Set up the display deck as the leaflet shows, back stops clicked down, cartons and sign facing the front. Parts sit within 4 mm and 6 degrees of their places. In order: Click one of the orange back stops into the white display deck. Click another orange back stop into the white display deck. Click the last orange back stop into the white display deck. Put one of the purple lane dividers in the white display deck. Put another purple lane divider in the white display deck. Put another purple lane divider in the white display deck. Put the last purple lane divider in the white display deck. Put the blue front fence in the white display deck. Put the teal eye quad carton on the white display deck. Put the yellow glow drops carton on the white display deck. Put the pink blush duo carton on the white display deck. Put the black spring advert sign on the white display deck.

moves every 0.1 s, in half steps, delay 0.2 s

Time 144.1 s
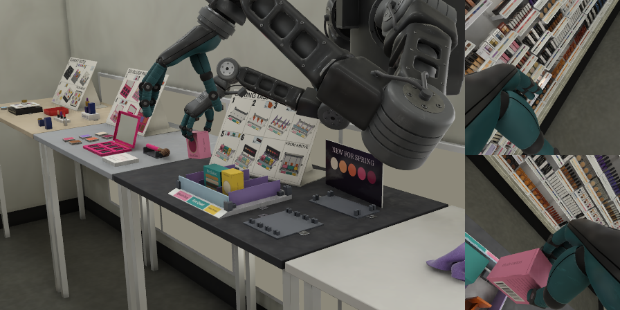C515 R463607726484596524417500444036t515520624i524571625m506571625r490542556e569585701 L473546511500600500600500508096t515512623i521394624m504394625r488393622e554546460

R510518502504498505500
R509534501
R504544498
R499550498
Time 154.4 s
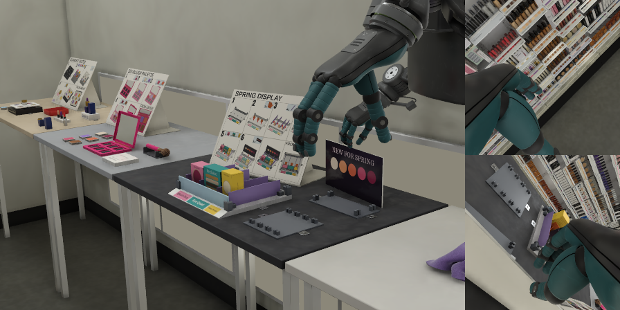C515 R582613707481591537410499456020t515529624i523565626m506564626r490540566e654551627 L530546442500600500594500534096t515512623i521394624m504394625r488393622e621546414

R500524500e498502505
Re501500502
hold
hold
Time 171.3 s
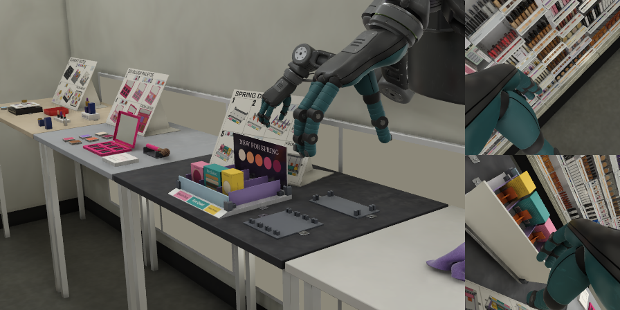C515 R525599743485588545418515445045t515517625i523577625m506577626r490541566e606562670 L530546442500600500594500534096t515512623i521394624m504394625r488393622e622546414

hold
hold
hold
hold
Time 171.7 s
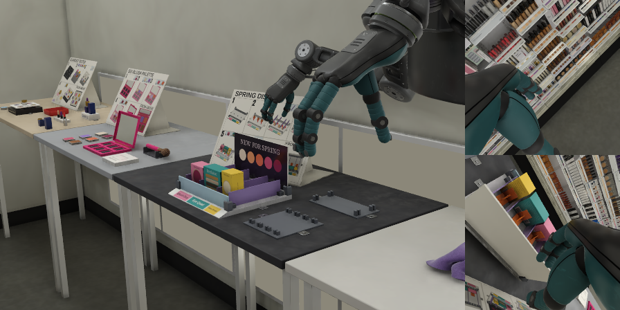C515 R527598744486588545418515445045t515516625i523576625m506577626r490541566e607561670 L530546442500600500594500534096t515512623i521394624m504394625r488393622e622546414

hold
hold
hold
hold
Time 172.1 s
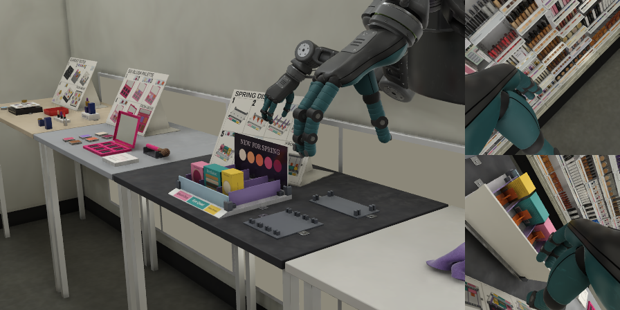C515 R527598744486588545418515445045t515516625i523576625m506577626r490541566e607561670 L530546442500600500594500534096t515512623i521394624m504394625r488393622e622546414

hold
hold
hold
hold
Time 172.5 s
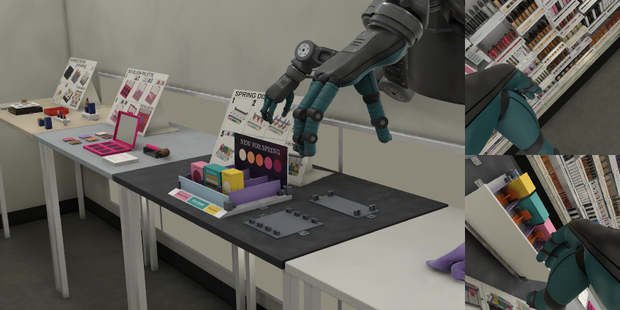C515 R527598744486588545418515445045t515516625i523576625m506577626r490541566e607561670 L530546442500600500594500534096t515512623i521394624m504394625r488393622e622546414

done
